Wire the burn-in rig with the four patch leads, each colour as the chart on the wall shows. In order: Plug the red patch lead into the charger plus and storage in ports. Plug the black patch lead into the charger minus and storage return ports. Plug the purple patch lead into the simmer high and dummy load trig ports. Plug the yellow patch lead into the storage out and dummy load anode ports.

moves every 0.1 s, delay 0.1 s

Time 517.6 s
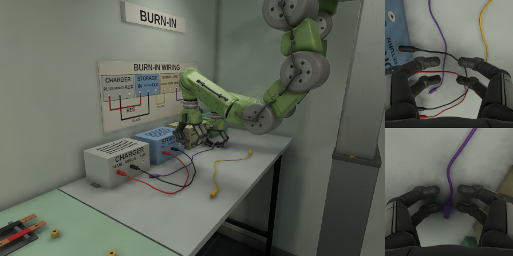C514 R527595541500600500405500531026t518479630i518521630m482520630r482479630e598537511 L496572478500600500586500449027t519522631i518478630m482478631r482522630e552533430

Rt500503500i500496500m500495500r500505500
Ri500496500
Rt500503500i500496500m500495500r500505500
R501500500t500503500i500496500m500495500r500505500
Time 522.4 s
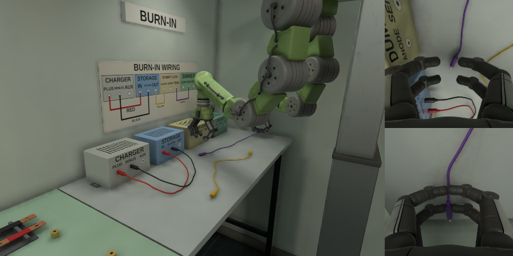C514 R595588583500600500417500556000t518493629i518505630m482511629r482488629e615537509 L510576513500600501581500441027t519522631i518478630m482478631r482522630e546533448

hold
L502504498500503500500i500501500m500502500r500499500
L504509497500507500500t500497498i500505498m500506498r500494498
L506515496500512500500t500499499i500502499m500502499r500498499
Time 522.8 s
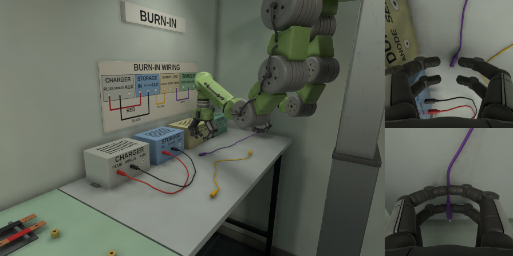C514 R595588583500600500417500556000t518493629i518505630m482511629r482488629e615537509 L510577513500600500579500438026t519521631i518479630m482479631r482522630e547533448

L508520495500515500500t500496499i500506498m500505498r500494498
L509523494500517500500t500500501i500499501m500498501r500501501
L508523494500517501500
L506522496500512501500i500497502
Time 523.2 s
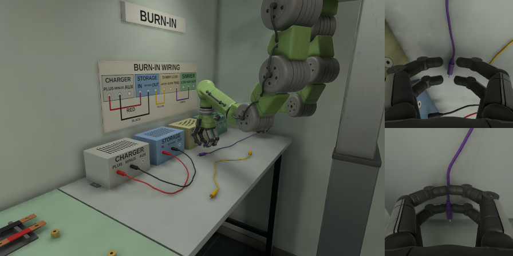C514 R595587583500600500417500556000t518493629i518505630m482511629r482488629e615537509 L514586511500600500563500422020t519519630i518482629m482482630r482518629e549535445

L503521498500506500500
L502517499
L501512498
L500506498
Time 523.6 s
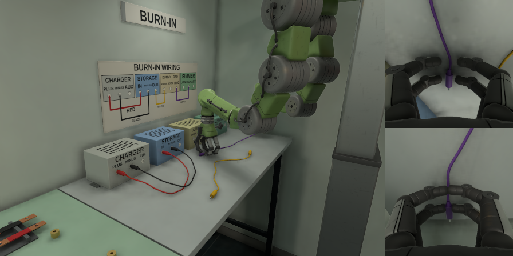C514 R595588583500600500417500556000t518493629i518505630m482511629r482488629e615537509 L515594511500600499556500417023t519520631i518480631m482480630r482519630e550537443

hold
hold
Lt500494500i500505500m500505500r500496500
L500499499
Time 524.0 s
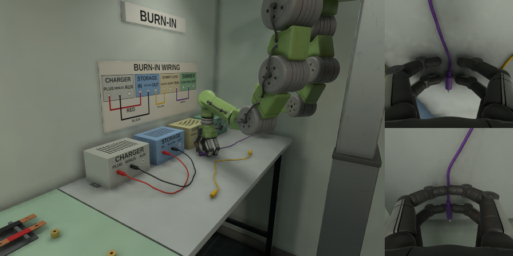C514 R595587583500600500417500556000t518493629i518505630m482511629r482488629e615537509 L515595511500600500556500417023t518520630i518480630m482480630r482519630e550537443

Lr500495500
Lt500497500i500505500m500505500r500495500
Li500505500m500505500r500496500
Lt500498500i500505500m500505500r500495500
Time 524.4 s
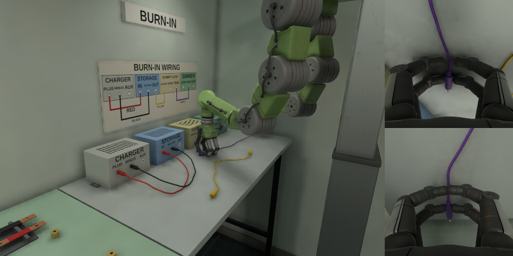C514 R595588583500600500417500556000t518493629i518505630m482511629r482488629e615537509 L515595511500600500556500417011t519513630i518486630m482486631r482514630e550537443

Lt500497500i500505500m500499500r500501500
Lt500496500i500505500
Lt500496500i500505500
Lt500496500i500505500
